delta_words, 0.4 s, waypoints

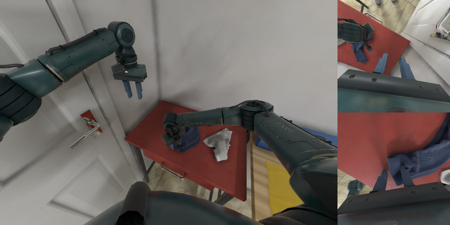R 38 557 368, 14 99 8, 83 -16 53, 36. L -140 255 406, 0 100 0, -98 0 22, 34. Base. Camera 1379, 0 65 76, 100 0 0

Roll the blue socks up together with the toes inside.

R down 7 near 1 close 1 L right 0 B500500500
